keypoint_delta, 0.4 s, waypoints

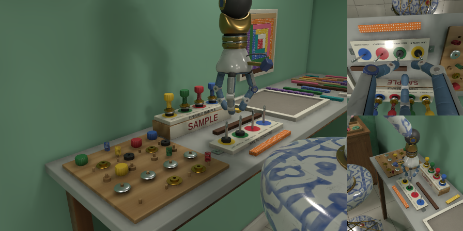R 145 220 715, 1 100 0, -98 1 -20, 30, tips 0 -23 146, 19 12 146, -20 11 146. Base. Camera 314, -1 32 95, 100 4 0

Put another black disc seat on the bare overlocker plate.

R354501470498500489505500512t500500500i500499501m500501500 B500500500
